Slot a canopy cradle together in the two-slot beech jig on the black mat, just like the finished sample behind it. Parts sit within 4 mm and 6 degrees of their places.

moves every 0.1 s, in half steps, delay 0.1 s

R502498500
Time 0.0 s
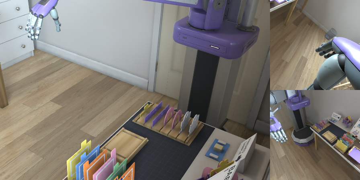C533 R423625537500600500442500419093t515490622i521603619m504605623r487605619l472601598e459580569

hold
R500500502e500500500
R500500502e498500502
Re500498500
Re502496500
Re502496500
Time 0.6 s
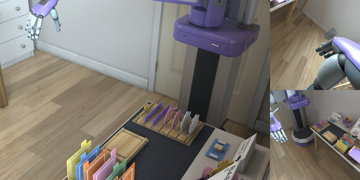C533 R423626537500600500442500419093t515490622i521603619m504605623r487605619l472601598e459579569

Re500496502
Re502494502
Re502494500
Re500496500
R502500500e502496500
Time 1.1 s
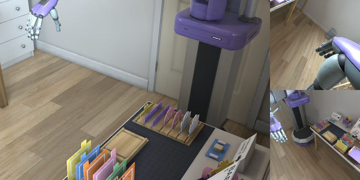C533 R423626537500600500442500419093t515490622i521603619m504605623r487605619l472602598e459578569

Re502494500
Re502494500
Re500492500
Re500492500
Re500492500
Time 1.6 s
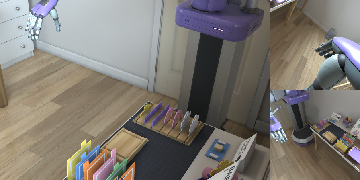C533 R423626537500600500442500419093t515490622i521603619m504605623r487605619l472602598e460577569

Re500494500
R502498502e500496502
R500496502e500496502
Re500496500
Re500496500
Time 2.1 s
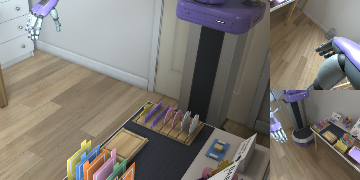C533 R423626537500600500442500419093t515490622i521603619m504605623r487605619l472602598e460575569

hold
hold
hold
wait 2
Rr500499500
Ri501500500m501500500r500482503l500494503
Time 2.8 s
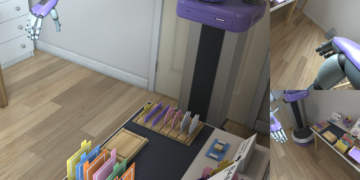C533 R423626537500600500442500419093t515490622i521603619m504605623r487605619l472602598e460575569

Ri502500500m502500500r501452496l501474507
Rr502438475l507445495
Rr503448462l509441475
Ri501500500r503471463l508459467
Rr501491483l504484477
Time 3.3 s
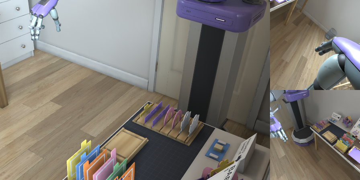C533 R423626537500600500442500419093t515490622i523603619m506605623r490537593l478541589e460575569

Rr501498495l503496489
R504498500t500502500i500499501m500498500r500499495l502499495
R508498497500498500500t500505500i500496501m500495500l501499497
R520498495500494500500t500509500i500493502m500492500r500499496
R547498485500482500500t500510500i500491503m500490500
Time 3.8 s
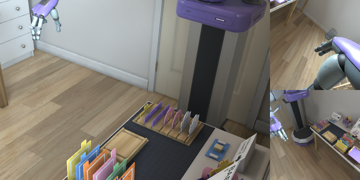C533 R424626536500600500443500418093t515493622i524601620m506602623r491532579l482533571e460575569

R576498475500472500500t500511500m500489500
R604498465500462500500t500511500i500494502m500489500
R620498462500456500500t500511500i500493501m501489500
R629498457500452500500t500509500i500491501m501489500
R629500457500452498500t500507500i500489500m500488500
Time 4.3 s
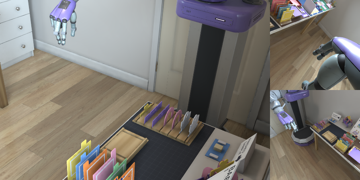C533 R446625528499600500469500405062t515510622i524589623m506585623r491532579l482532570e473575566

R631510457500452498500t500505500i500489500m500488500
R629520457500452498500t500505500i500489500m500489500
R629532457498452498500t500505500i500489500m500489500
R631544455500450496500t500506500i500489500m500494500
R629550457500452498500t500507500i500489500m500494500
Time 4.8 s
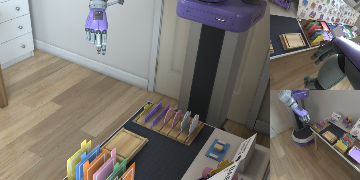C533 R479631517499600500511500401036t515519622i524572623m506567623r491532579l482532570e493578558

R629550457500452498500t500508500i500495500m500496500
R627548457500452498500t500509500i500495500
R627550455500452498500t500505500
R631552455500452498500t500505500
R631550457498452498500t500503499i500498500m500498499
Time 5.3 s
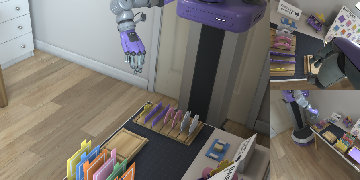C533 R512644506499600501550501414019t515529622i524562623m506563623r491532579l482532570e512588546

R627550459498452498500t500509497i499496499m500496498r500499497l501500498
R625550457500452498500t500502500i500501500m499500500r500500499l500500501
R614548460500458498500m500501501l500500501
R596544467500464496500m500502501
R563530482500476496500i500501500
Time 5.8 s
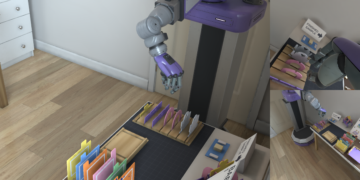C533 R543656495499600500580501440014t515533622i524562623m506562623r491532578l482532570e531598530

R533518490500488498500
R512506497
R504502500498498498500
hold
R498500502500500500500
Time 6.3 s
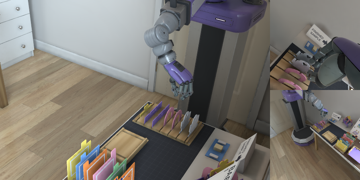C533 R549660493500600500585500447015t515532622i524563623m506562623r491532578l482532570e536602525

R498498502
hold
R508510495
R521530487
R533546478
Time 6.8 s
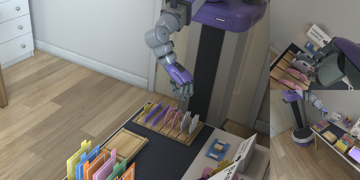C533 R550661492500600500585500447015t515532622i524563623m506562623r491532578l482532570e537603525

R538550475
R529546482t500505500i500499500m500497500
R516540493t500506500i500498500m500495500
R504530500m500495500
R500518502t500505500i500497500m500495500
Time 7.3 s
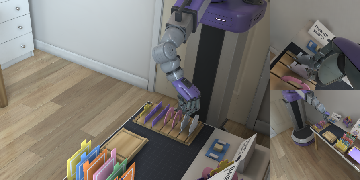C533 R557673488499600500585501447008t515537622i524561623m506559623r491532578l482532570e542613520

R500510502t500505500i500496499m500495500
Rt500505500i500496499m500495500
Rt500500499i500496499m500499500
Ri500501500m500500499
hold
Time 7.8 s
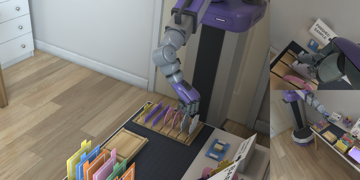C533 R557675488500600500585500447001t515539623i524556621m506555624r491532578l482532570e542615520

hold
Ri500502501
hold
Rt499500500
Ri500498499
Ri500496499
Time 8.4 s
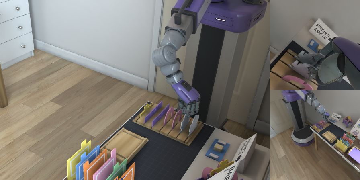C533 R557676488500600500585500447004t515539622i524560622m506555623r491532578l482532570e542616520

Ri500498500
R498498502i500502501
Ri500502500
Ri500498499
Ri500498500
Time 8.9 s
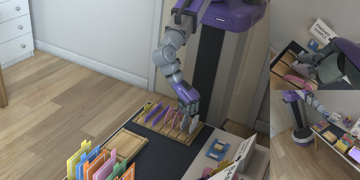C533 R557675488500600500585500447003t515539622i524558622m506555623r491532578l482532570e542616520

R498496502i500502501
Ri500503501
Ri500499500
Ri500496499
hold
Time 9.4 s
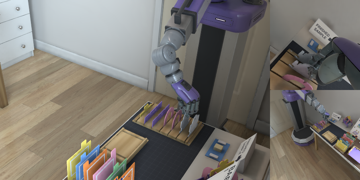C533 R557675488500600500585500447003t515539622i524558622m506555623r491532578l482532570e542615520

Ri500496499
Ri500497499
Rt500501500i500501500
Rt501508498i499499500m500497499r500499498l501500499
Rt502515494i498495499m499494497r500499496l501499497
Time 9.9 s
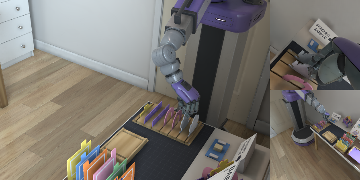C533 R557675488500600500585500447002t515539622i524555621m506555623r491532578l482532570e542615520

Rt503519491i498491497m499490495l502499496
Rt502517492r500499496l502499496
Rm499490495r500499496l502500496
R500494502t501512495i499494498m500493497r500499496l501500496
R500484502t501508497i499496499m500495498r500499496l501499496
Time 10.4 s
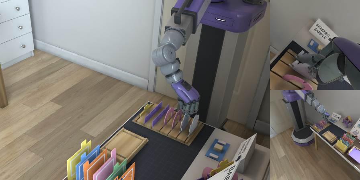C533 R557675488500600500585500447000t515542621i523554621m506554622r491530573l483531564e542615520

R496464500500502500500t501506498i499497499m500496499r500499496l501499496
R492438499500506500500t500504498i500498499m500497499r500499496
R475428488500516500500t500504499r500499496l500501499
R452436471500532500500t500503499i500499500m500498499r500500497l500501501
R425458455500550500500t500503499r500501499l500501503
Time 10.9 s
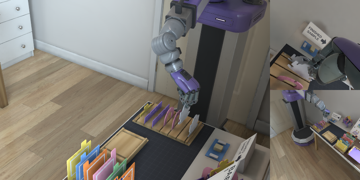C533 R554663486499600500581501441000t515540622i524554621m507554623r492529569l483530559e541606521

R404480441500566500500t500503499r500501500l500501504
R391494433498574502500t500502499r500501501l500500504
R387498432498578502500r500500502l500500504
R387498432498578502500i500499500l500500504
R387498432500578502500i500501500m500499499r500500501
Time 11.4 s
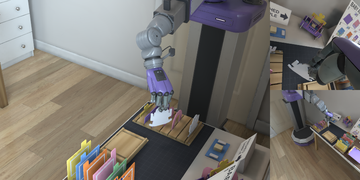C533 R529659470500600501533501406000t515539622i523554621m506554623r492530571l483531563e530602516

R387502432500578504500
R387508430500578504500
R395518435498572504500i500499500r500501500l501501502
R408534442498564504500t500502500
R431540459498548504500
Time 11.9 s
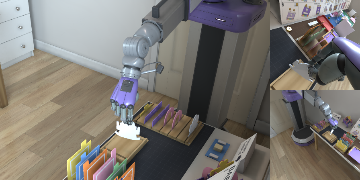C533 R501662453501600502469502405000t515540622i524555621m507555622r492530573l483531565e519604502

R458532475498528504500
R481518491500514502500r500499500l500500501
hold
hold
R500500502
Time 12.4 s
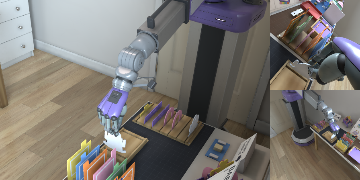C533 R493668448500600502452502412000t515540622i524555621m507555622r492530574l483531566e516610494

R500500500498500502500
hold
hold
R498500500504502496500
R496504498507504491500
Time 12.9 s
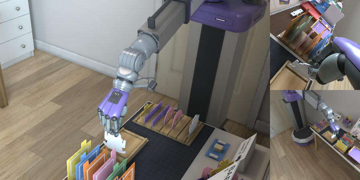C533 R493668448500600502452501412000t515540622i524555621m507555622r492530574l483531566e516611494

R496508498505504492500
R500510500
R500514502
R500516502
R500518504
